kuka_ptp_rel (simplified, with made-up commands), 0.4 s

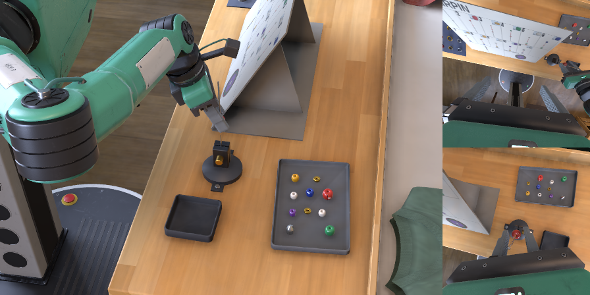R joints 118 49 -117 139 -105 65 73, 455 -163 992, 37 13 -92, 34 -94 0, 33. L joints 120 31 -81 112 -57 102 -94, 420 80 1219, 0 0 -100, 0 -100 0, 110. Torso joints 606. Camera 652 -1160 1901, -14 70 -70, 99 16 -3

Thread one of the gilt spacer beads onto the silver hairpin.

R: PTP_REL {A1 1.85, A2 0.43, A3 1.68, A4 -0.25, A5 3.56, A6 1.06, A7 -1.59}
